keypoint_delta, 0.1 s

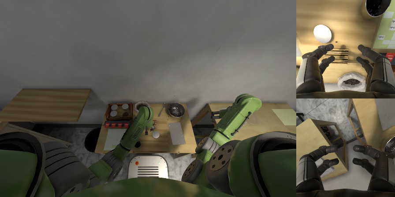R 491 666 264, 0 100 0, -90 0 43, 34, tips 18 -25 131, 18 25 131, -18 25 130, -18 -25 130. L -15 771 259, -1 100 1, -100 -1 -2, 60, tips 18 38 147, 18 -38 147, -18 -38 147, -18 38 147. Base. Head 0 55. Camera 855, 0 82 57, 100 0 0

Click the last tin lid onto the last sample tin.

R500500500504500498496500502i500500500m500500500r500500500 L550502477497500499506498496t499500500i500500500m500500500r500500500
